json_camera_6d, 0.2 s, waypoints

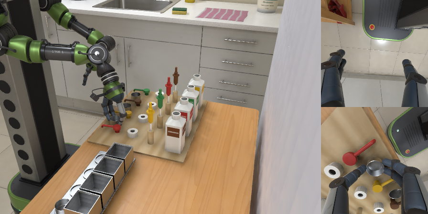R -166 43 1121, -1 86 51, -67 -38 64, 35, tips 0 -26 145, 12 26 146, -12 26 146. L -329 -113 1568, -1 86 51, -95 -17 27, 126, tips 0 75 145, 12 -74 147, -12 -74 147. Base. Camera 1394, 1 -86 -50
{"right": {"position": [-0.166, 0.043, 1.121], "rotation": [-0.743, 0.333, -0.580, -0.669, -0.380, 0.639], "gripper": 0.035, "thumb": [0.000, -0.026, 0.145], "index": [0.012, 0.026, 0.146], "middle": [-0.012, 0.026, 0.146]}, "left": {"position": [-0.329, -0.113, 1.568], "rotation": [-0.315, 0.476, -0.821, -0.949, -0.169, 0.266], "gripper": 0.126, "thumb": [0.000, 0.075, 0.145], "index": [0.012, -0.074, 0.147], "middle": [-0.012, -0.074, 0.147]}, "base": [0.000, 0.000, 0.000]}

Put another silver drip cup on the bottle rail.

{"right": {"position": [-0.166, 0.037, 1.116], "rotation": [-0.744, 0.333, -0.580, -0.669, -0.380, 0.639], "gripper": 0.031, "thumb": [0.000, -0.024, 0.145], "index": [0.012, 0.025, 0.146], "middle": [-0.012, 0.025, 0.146]}, "left": {"position": [-0.329, -0.113, 1.568], "rotation": [-0.315, 0.477, -0.820, -0.949, -0.170, 0.266], "gripper": 0.126, "thumb": [0.000, 0.075, 0.145], "index": [0.012, -0.074, 0.147], "middle": [-0.012, -0.074, 0.147]}, "base": [0.000, 0.000, 0.000]}
